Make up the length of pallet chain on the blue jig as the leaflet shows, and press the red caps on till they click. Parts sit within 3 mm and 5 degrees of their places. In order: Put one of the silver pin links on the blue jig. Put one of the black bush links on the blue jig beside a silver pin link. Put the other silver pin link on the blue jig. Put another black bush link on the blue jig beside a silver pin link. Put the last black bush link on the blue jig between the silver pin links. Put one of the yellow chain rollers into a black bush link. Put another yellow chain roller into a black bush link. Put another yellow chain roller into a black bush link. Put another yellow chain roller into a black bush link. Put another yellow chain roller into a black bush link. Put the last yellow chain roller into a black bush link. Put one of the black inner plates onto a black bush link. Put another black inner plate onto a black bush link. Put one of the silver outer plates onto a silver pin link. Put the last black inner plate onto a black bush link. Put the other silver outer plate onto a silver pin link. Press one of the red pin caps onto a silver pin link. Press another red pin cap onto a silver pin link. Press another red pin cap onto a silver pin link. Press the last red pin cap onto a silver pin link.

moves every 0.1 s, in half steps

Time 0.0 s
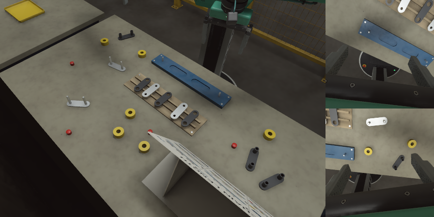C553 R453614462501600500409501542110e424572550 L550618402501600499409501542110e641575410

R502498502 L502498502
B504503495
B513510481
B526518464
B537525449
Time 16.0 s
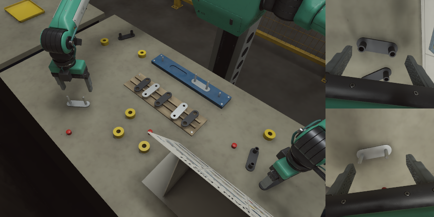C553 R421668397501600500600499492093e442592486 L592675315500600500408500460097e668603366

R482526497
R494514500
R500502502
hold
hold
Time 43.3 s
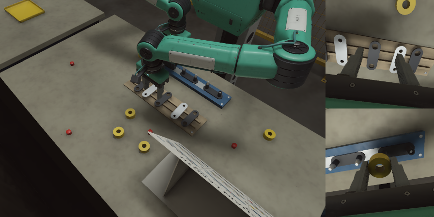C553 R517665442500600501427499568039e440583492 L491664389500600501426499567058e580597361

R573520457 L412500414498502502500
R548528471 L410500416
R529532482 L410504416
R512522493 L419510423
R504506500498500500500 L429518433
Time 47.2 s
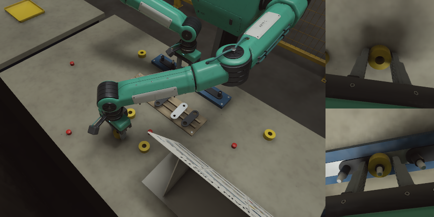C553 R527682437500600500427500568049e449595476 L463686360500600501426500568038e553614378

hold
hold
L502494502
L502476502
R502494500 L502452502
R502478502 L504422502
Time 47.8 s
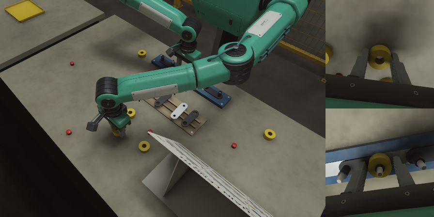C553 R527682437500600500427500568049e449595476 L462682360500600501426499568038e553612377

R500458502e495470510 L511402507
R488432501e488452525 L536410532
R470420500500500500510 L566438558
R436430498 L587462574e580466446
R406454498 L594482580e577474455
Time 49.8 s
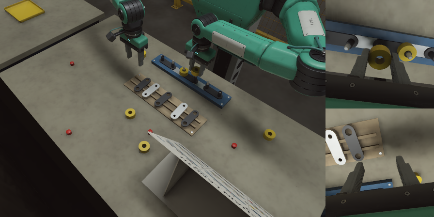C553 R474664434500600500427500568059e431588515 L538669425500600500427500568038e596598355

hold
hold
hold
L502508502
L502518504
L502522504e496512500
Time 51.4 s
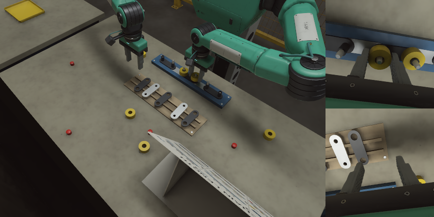C553 R473665428500600500427500568059e432588511 L538679426500600500427500568038e594604356

R498514406 L500520500500500500510
R496516390500500500500
R496518386 L502502502
R496520382e549526398
R496522384e555528400 L502494502
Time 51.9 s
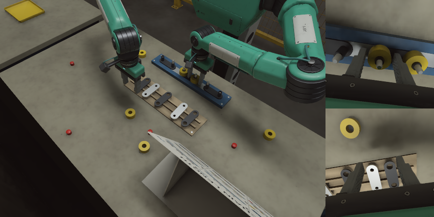C553 R472670399500600501427499568059e441593488 L538681426500600500427500568048e594605356

R497524398e554532412 L502476502
R498526416e549534428 L500456500
R498528442e538532447 L497432490
R498526464e528526464 L492420476500496500510
R499516484 L487434459500476500500
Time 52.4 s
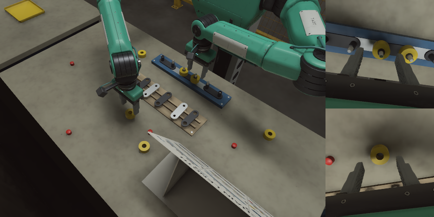C553 R472677383500600501427499568059e452600472 L538668423500600500426500568058e597597355

R500504496 L482458445500454498500
L480476439500436498500
L480482437500426500500e534490496
L480486437500422500500e532488496
R500498504 L482488437500420500500
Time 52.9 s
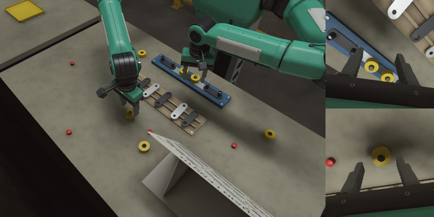C553 R472678382500600500427500568059e452600471 L532661405500600501401500510058e607593354

L482490437498422498500
L480490437498422498500
L480490437500422500500
L480492437500424500500
L482496437498430500500e508496499
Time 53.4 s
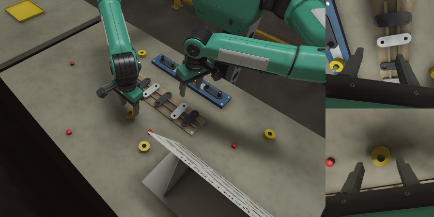C553 R472678382500600500427500568059e452600471 L527659388500600501418501443058e612593353

L480500437498440500500
L482508449498464500500
L487516463
L495512482
hold
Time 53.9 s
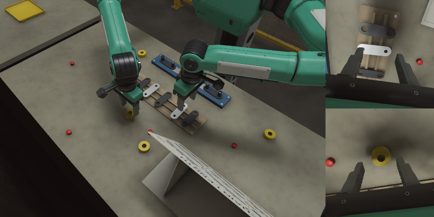C553 R472678382500600500427500568059e452600471 L524662378500600500432500427058e612594353

hold
L500498504500500500500
hold
hold
hold
R500498504 L498498504
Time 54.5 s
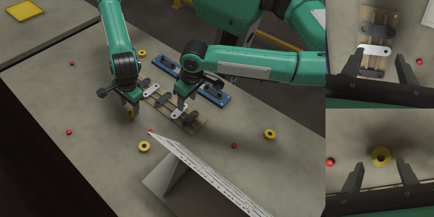C553 R472678382500600500427500568059e452600471 L524662378500600500432500427058e612594353

hold
hold
hold
R498510504
R498522504
R498532506
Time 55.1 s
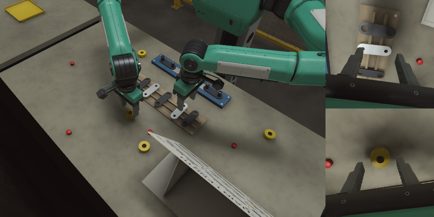C553 R471680382500600500427500568059e452602471 L524662378500600500432500427058e612594353

R498532504
R498530504
R500526502
R500514502
R500504502
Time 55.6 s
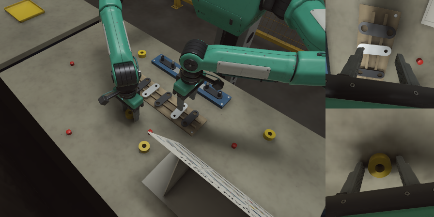C553 R471688383500600500427500568059e453606471 L524662378500600500432500427058e612594353

hold
R500498504500500500470
hold
hold
hold
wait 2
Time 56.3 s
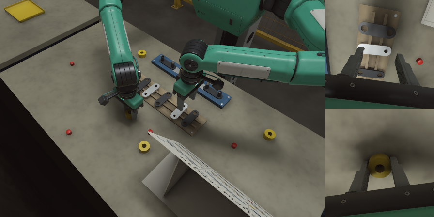C553 R471688383500600500427500568038e453606471 L524662378500600500432500427058e612594353

R500476502
R502450502
R502418504
R503400512
R517408545
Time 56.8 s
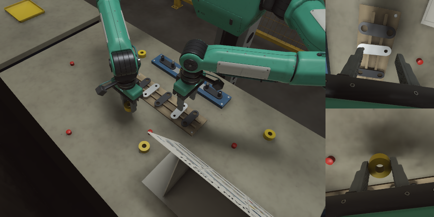C553 R471673383499600500427500568038e451598473 L524662378500600500432500427058e612594353

R534434582e464448555
R543464607
R548484617 L496498502
R550498621 L485502489
R550500621 L470506476
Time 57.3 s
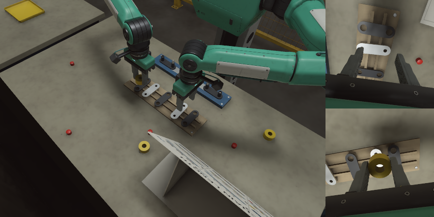C553 R482664409499600499427500568038e441588490 L523662377500600500432500427058e611594353

R550502619e472488560 L451512459
R550502619e476488558 L434516444
R550502619e480488556 L421520435
R550502619 L415522430
R548508615 L415524428
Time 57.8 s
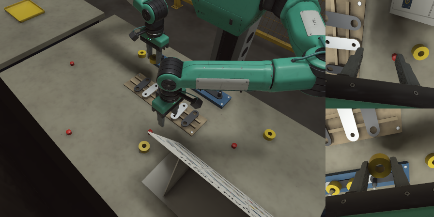C553 R495664439499600500427500568038e434584506 L505667362501600501432501427058e596598355

R545514605 L417524430
R538526586 L430526441
R528536564 L443528452
R517544537500500500500e494524502 L462530467
R507542514e498524494 L477528480
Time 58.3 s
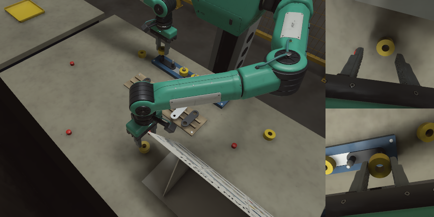C553 R503671458500600500427500568038e432589511 L488674347501600501432501427058e579605361

R504526504e498516494 L491516491
Re500508498 L498504498
R502500502
hold
L502496500
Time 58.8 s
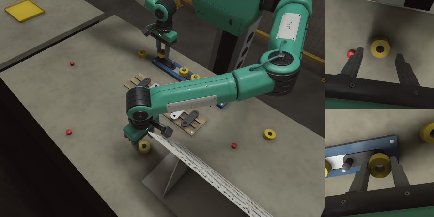C553 R503675459500600500427500568038e432591511 L487676346500600500432500427058e577606362

hold
R502498500 L504498500
L504498500
R502500500 L504498500
R502500500
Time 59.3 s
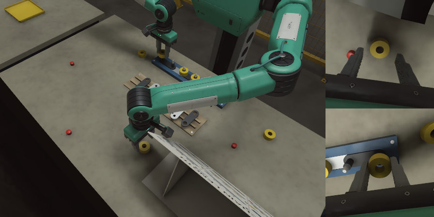C553 R503675458500600500427500568038e432591510 L487677346500600500432500427058e577606362

hold
hold
R502502502 L502510502
R502506500 L504522502e494506504
R500508500 L504530502e492512505
R500506500 L502530500
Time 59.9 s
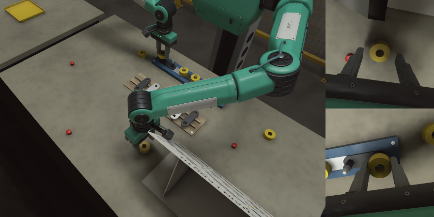C553 R503676458499600500427500568038e432591510 L487680345500600500432500427058e577607362

R502504502 L502532502
L502522502
L502512502
L502504502
hold
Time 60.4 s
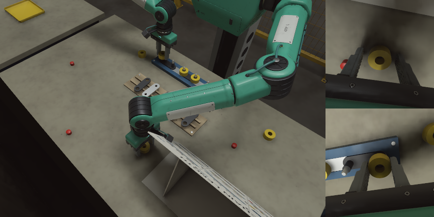C553 R503677458500600500427500568038e432592510 L487686346500600500432500427058e576610362

L502498502500500500470
hold
hold
hold
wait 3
R502510502 L502476500
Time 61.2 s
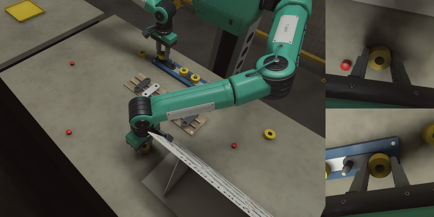C553 R503677458500600500427500568038e432592510 L487686346500600500432501427038e576610362

R502522502 L502450502
R502526502 L504414504
R502518502500500500511 L511396511500502500500
R502510502 L537408540500516500500
L567442572500534500500
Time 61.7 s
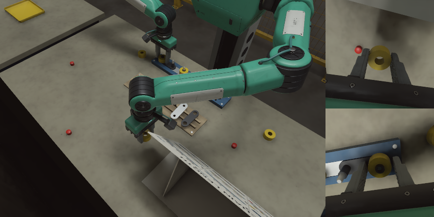C553 R503682458500600500427500568049e432595509 L490667349500600500429500430038e582600360

R502498500 L584470588500552500500
R502494500 L589486594502566500500e577488479
R500480500 L589496598502572500500e571492483
R498460502 L589498600502572498500e563494488
R491436509 L591500600502572498500e554496492
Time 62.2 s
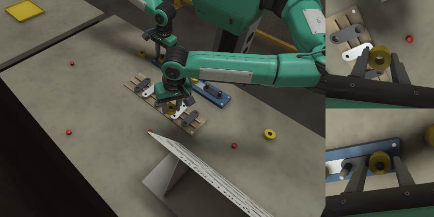C553 R503678458500600500427499568049e432593510 L512663373499600499402499478038e602596354

R475422518500500500509 L591500600502574498500
R444438536e485462597 L591498598502572500500
R417468552e483486627 L589500600500572500500
R408494556e485508635 L589502600500572500500
R417512552e494520615 L587506598502570498500
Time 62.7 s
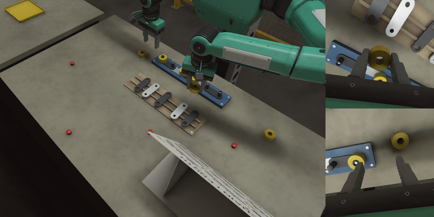C553 R487666467500600500427500568058e428587536 L535663398499600499409499542038e615595353

R440530536 L578512585502556498500
R463544521 L565522570502540498500
R483548509 L545530547502522498500
R494542502 L528534528
R500524500 L513522515500502500500
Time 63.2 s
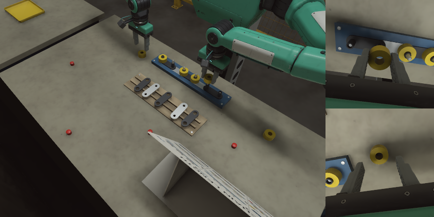C553 R478676473500600500427500568058e428594546 L549668413500600500426500568038e617599353

hold
L502498502
hold
hold
hold
L500500502
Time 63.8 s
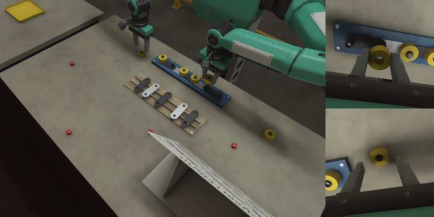C553 R478678473500600500427500568058e428594546 L550670415500600500427500568038e616599353

hold
R502500502
hold
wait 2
R502510500 L502510502
R502522500 L502520502
